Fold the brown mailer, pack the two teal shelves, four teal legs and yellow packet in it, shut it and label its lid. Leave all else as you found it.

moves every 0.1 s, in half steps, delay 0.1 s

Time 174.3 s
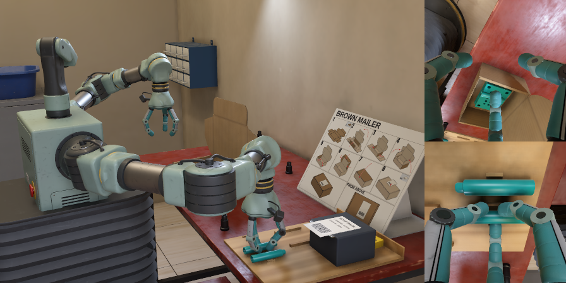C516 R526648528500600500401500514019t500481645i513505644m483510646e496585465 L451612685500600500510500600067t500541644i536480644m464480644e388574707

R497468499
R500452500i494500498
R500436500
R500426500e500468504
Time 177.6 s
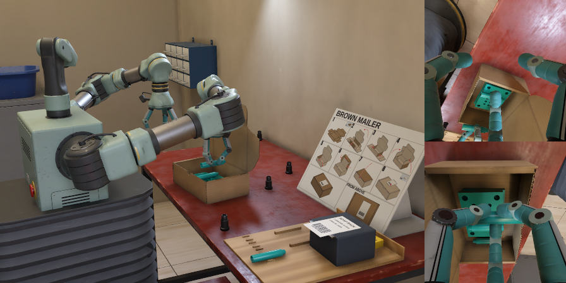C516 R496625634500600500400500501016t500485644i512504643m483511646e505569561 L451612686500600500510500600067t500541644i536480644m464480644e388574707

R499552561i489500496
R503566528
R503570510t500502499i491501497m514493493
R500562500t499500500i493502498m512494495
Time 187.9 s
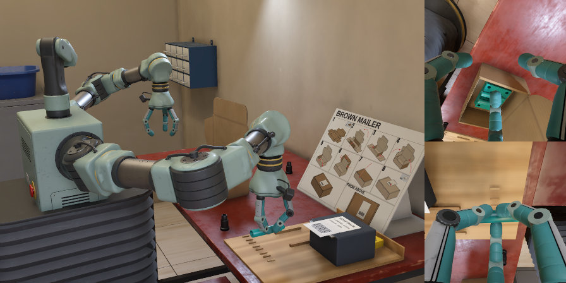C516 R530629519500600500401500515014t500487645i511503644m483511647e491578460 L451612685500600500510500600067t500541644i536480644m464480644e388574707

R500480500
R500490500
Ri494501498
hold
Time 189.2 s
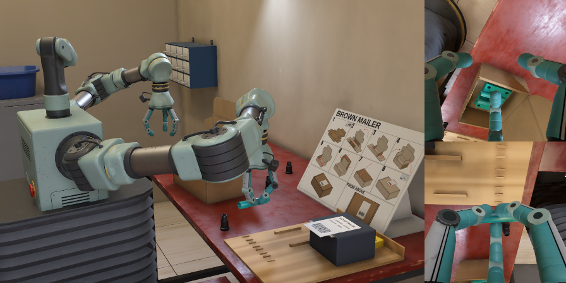C516 R522622548500600499400500510013t500488645i511502643m483511647e505571483 L451612685500600500510500600067t500541644i536480644m464480644e388574707

R462502648502494499500t500505498e547488635
R463502650503494501500m515489492e537486643
R463504650503494501500e530494645
R460504649503492501500
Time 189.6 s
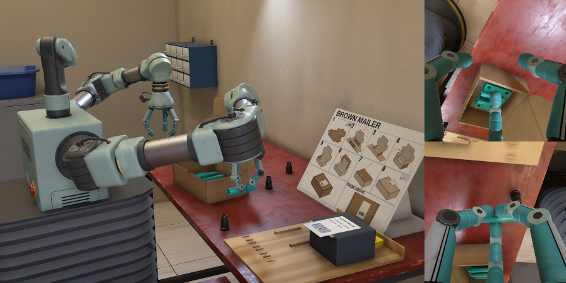C516 R517623570500600499400500507012t500488644i511502643m483511647e511569500 L451612685500600500510500600067t500541644i536480644m464480644e388574707

R457504648
R456502646502494499500
R451502645
R450500643i491502496m515490492
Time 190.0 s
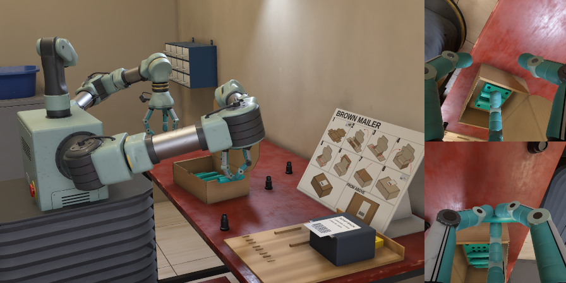C516 R509624599500600500400500502012t500488644i511502643m483511647e513568532 L451612686500600500510500600067t500541644i536480644m464480644e388574707

R453502641502498499500
R461506634
R477514623
R490524606
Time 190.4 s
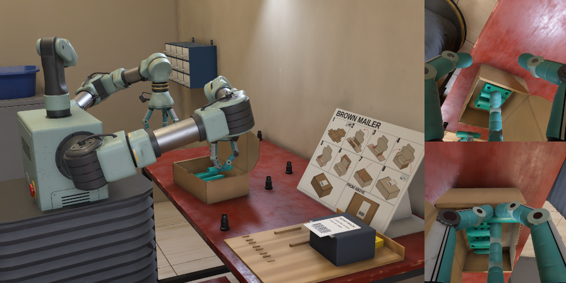C516 R502625621500600500400500501012t500489644i511502643m483511647e509568551 L451612686500600500510500600067t500541644i536480644m464480644e388574707

R500540572
R503556540502498499500
R501566513
R499564503t500504498i490503496
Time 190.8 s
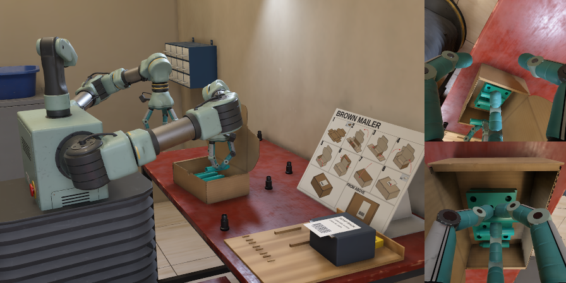C516 R501633636500600500400500501012t500489644i511502643m483511647e504575566 L451612686500600500510500600067t500541644i536480644m464480644e388574707

R499554498
R498540497
R498524497
R498514497
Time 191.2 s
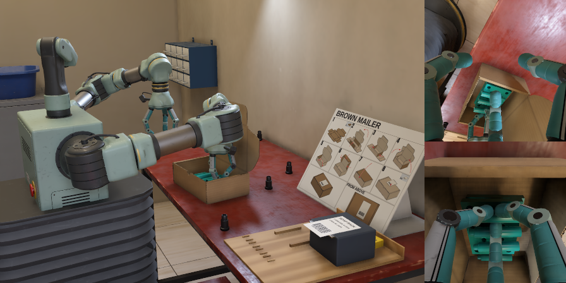C516 R501642637500600500400500500012t500489644i511502643m483511647e505580566 L451612686500600500510500600067t500541644i536480644m464480644e388574707

hold
R501502497t500500501i494505498m511492494
Rt500501500i492504498m513492494
Rt500504498i494500497m514491493
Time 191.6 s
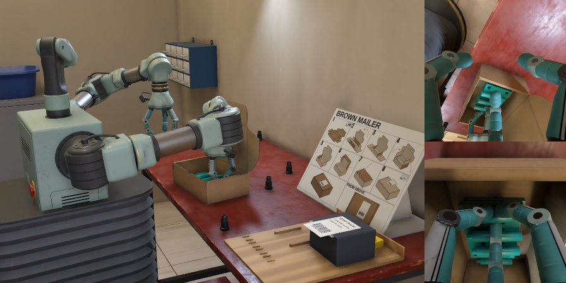C516 R501643637500600500400500500012t500489644i510503643m483511647e505580566 L451612686500600500510500600067t500541644i536480644m464480644e388574707

Rt500505497i492499496m515490492
hold
Rt500500499i497502499m510493495
Rt500491502i506507502m501498498
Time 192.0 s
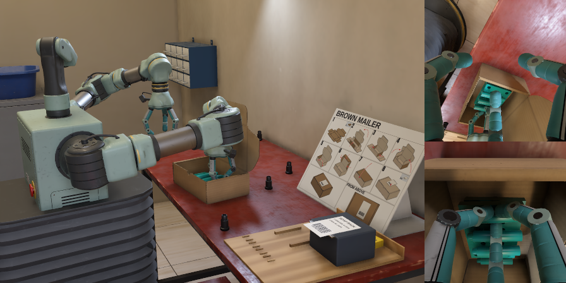C516 R501643637500600500400500500012t500489644i510502643m483512647e505580566 L451612686500600500510500600067t500541644i536480644m464480644e388574707

Rt500485503i512511504m494501500
Rt500484503i513512504m493502500
Rt500488502i512510503m493503500
Rt500496501i506504501m497502500
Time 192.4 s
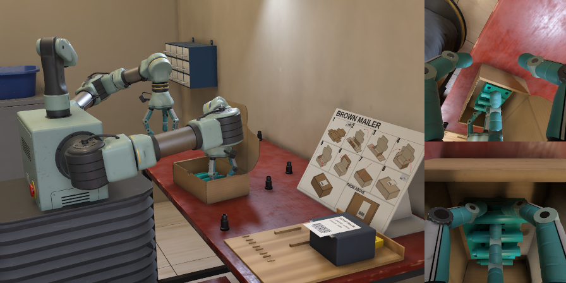C516 R501644637500600500400500500034t500474646i521512646m478512647e505581566 L451612686500600500510500600067t500541644i536480644m464480644e388574707

Ri501501500
R498494497t500502500i499499500
R498484497
R499468498
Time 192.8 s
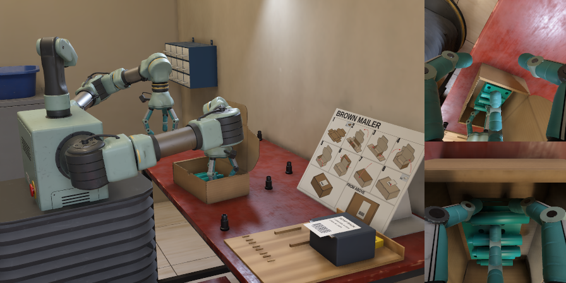C516 R501644637500600500400500500040t500472647i524514647m476514646e505581566 L451612686500600500510500600067t500541644i536480644m464480644e388574707

R499436498
R500412493t500498500i502501500m499501500
R503406470
R512418442t500496500i503501500m497501500
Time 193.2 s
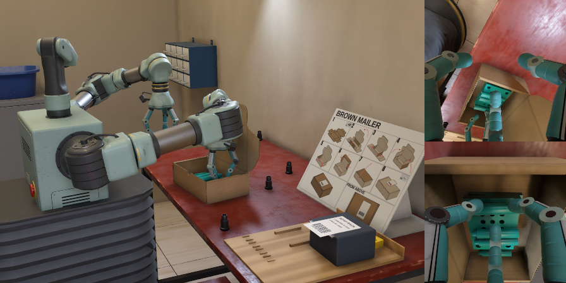C516 R501635637500600500400500500039t500473647i524514647m476514647e504575566 L451612686500600500510500600067t500541644i536480644m464480644e388574707

R524440407t500495500i504502500m496502500
R538458383t500497500i503501500
R551472366t500494500i505503500m494503500
R560478361t500497500i503502500m497502500
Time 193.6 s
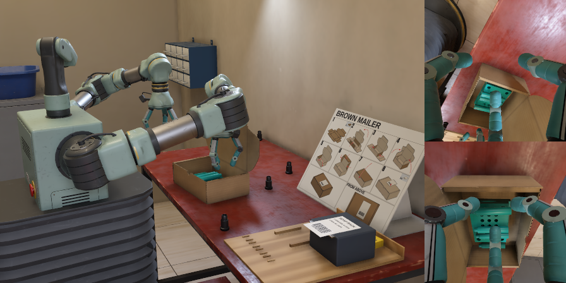C516 R505624624501600500400501500048t500468647i528516647m472516647e508567553 L451612686500600500510500600067t500541644i536480644m464480644e388574707

R566480359t500493500i506504500m494504500
R570482359t500497500i503502500m498501500
R573486360t500493500i506504500m494503500
R575492359498498501500t500497500i503501500m497501500
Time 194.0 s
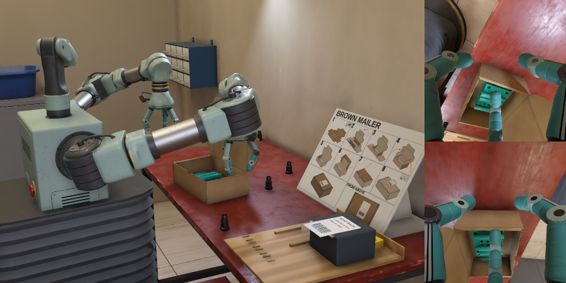C516 R516620600500600501400500500060t500462647i533519647m467519647e512565529 L451612686500600500510500600067t500541644i536480644m464480644e388574707

R577498359t500494500i505503500m495503500
R577500359498496501500t500497500i503501500m497502500
R579502358t500495500i505503500m495503500
R579502358499496498500i503502500m497502500
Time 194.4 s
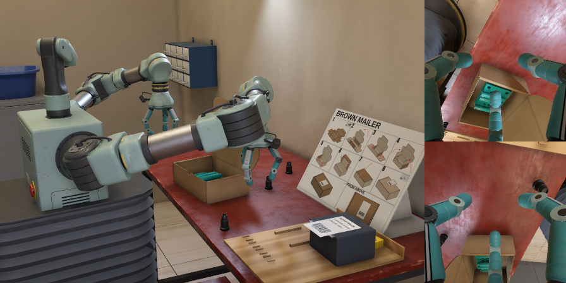C516 R529620577500600500400500499070t500456647i537521647m463521647e512565508 L451612686500600500510500600067t500541644i536480644m464480644e387574707

R579502358t500496500i504503500m496503500
R577502359499496498500t500497500m497502500
R577502359t500496500i504502500m496502500
R577504359500496500500m497502500
